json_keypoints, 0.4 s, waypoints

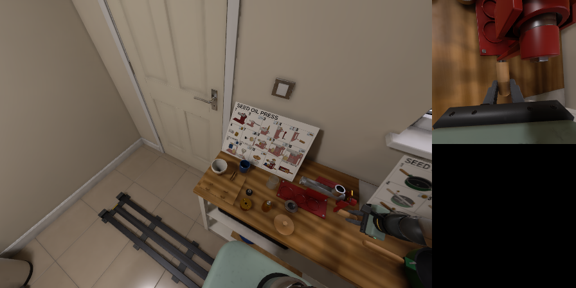R 467 -205 873, 34 29 -89, 94 -1 35, 25. Base. Head 29 49. Camera 0 186 1588, 57 32 -75, 49 -87 0
{"arm": {"points": [426.4, -240.0, 980.4, 446.3, -205.0, 865.2, 488.5, -205.5, 881.1]}, "base": [0.0, 0.0, 0.000], "head": [0.513, 0.856]}

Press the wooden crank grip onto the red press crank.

{"arm": {"points": [426.8, -253.9, 980.0, 456.9, -215.9, 869.7, 476.7, -216.0, 877.2]}, "base": [0.0, 0.7, 0.002]}
